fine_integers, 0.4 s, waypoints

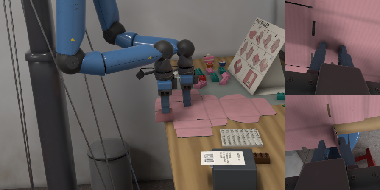R 328 -120 60, 0 13 -99, -4 -99 -13, 30. L 427 43 15, 0 0 -100, -4 -100 0, 30. Base. Camera 244 -1560 611, 0 95 -33, 100 -2 -6
32838,-12039,5964,-30121,564,-33,3046,42712,4272,1483,31399,-617,42,2983,0,0,0

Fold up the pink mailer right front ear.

33110,-8002,4622,-30435,571,-11,3033,42550,4385,671,31394,-610,-49,2985,1,8,1
